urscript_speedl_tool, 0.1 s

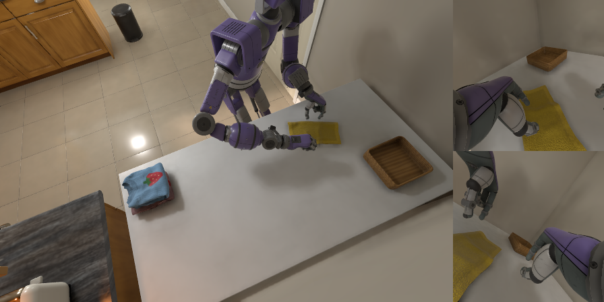R 308 940 501, 60 80 -5, 80 -60 -2, 7, tips 15 31 123, 16 63 125, 6 43 74, -10 40 66. L 349 925 663, -4 94 -34, -100 -3 2, 26, tips 15 -18 124, 15 -75 125, 6 -43 74, -10 -40 66. Base. Camera 1833, -8 88 47, 100 9 0

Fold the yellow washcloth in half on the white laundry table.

speedl(in_tool([-0.016, -0.044, 0.012, -0.47, -0.31, 0.01]), a=5) # right
rq_move(255) # right
set_thumb([-0.014, -0.149, 0.049]) # right
set_index([-0.026, 0.145, 0.050]) # right
set_middle([0.000, -0.001, 0.037]) # right
set_ring([0.000, 0.000, 0.029]) # right
speedl(in_tool([0.000, 0.000, 0.000, 0.00, 0.00, 0.00]), a=5) # left
rq_move(186) # left
set_thumb([0.000, 0.000, 0.000]) # left
set_index([0.000, 0.000, 0.000]) # left
set_middle([0.000, 0.000, 0.000]) # left
set_ring([0.000, 0.000, 0.000]) # left
set_base([0.000, 0.000, 0.00])
